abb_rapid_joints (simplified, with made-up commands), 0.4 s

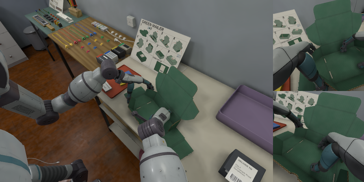R joints 55 48 -66 120 17 -54 77, 591 -56 24, 3 36 -93, 100 7 6, 77, tips 29 13 153, 30 111 155, 7 110 153. L joints 25 16 -10 120 25 -78 22, 610 118 55, -2 -34 -94, -100 8 0, 119, tips 21 19 149, 30 -147 142, 6 -129 154. Torso joints 488. Base. Camera 295 -381 778, 33 57 -75, 81 -58 -7
T_ROB_R: MoveAbsJ [54.7,48.4,-66.1,119.7,17.4,-53.6,77.1], v10, fine, tool0;
T_ROB_R: g_MoveTo 76.8;
T_ROB_R: Set_thumb [28.5,13.4,153.4];
T_ROB_R: Set_index [29.9,111.4,155.0];
T_ROB_R: Set_middle [7.2,109.9,153.3];
T_ROB_L: MoveAbsJ [24.9,16.0,-9.7,119.6,25.4,-77.6,21.5], v10, fine, tool0;
T_ROB_L: g_MoveTo 119.0;
T_ROB_L: Set_thumb [20.9,18.7,149.5];
T_ROB_L: Set_index [29.7,-146.8,142.0];
T_ROB_L: Set_middle [5.9,-129.4,154.2];
Set_torso [487.8];
Set_base [0.0,0.0,0.0];

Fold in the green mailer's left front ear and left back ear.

T_ROB_R: MoveAbsJ [53.8,48.0,-66.5,118.7,15.9,-52.9,77.4], v30, fine, tool0;
T_ROB_R: g_MoveTo 86.7;
T_ROB_R: Set_thumb [21.5,4.5,153.3];
T_ROB_R: Set_index [29.9,111.6,155.0];
T_ROB_R: Set_middle [5.3,111.5,154.4];
T_ROB_L: MoveAbsJ [25.4,15.9,-10.2,119.8,25.7,-78.2,21.5], v20, fine, tool0;
T_ROB_L: g_MoveTo 85.5;
T_ROB_L: Set_thumb [21.8,-15.4,153.7];
T_ROB_L: Set_index [28.9,-120.4,151.8];
T_ROB_L: Set_middle [6.0,-113.2,155.0];
Set_torso [486.8];
Set_base [0.1,-0.1,0.0];
